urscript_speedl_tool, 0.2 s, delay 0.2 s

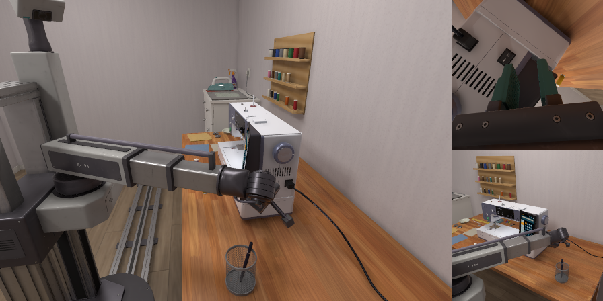R 122 430 638, 19 68 71, -63 64 -44, 27. Base. Camera 585, 0 38 93, 100 0 0

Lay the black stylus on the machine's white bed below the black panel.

speedl(in_tool([0.051, 0.058, -0.128, 0.46, 0.12, 1.23]), a=5)
rq_move(182)
set_base([0.000, 0.000, 0.00])
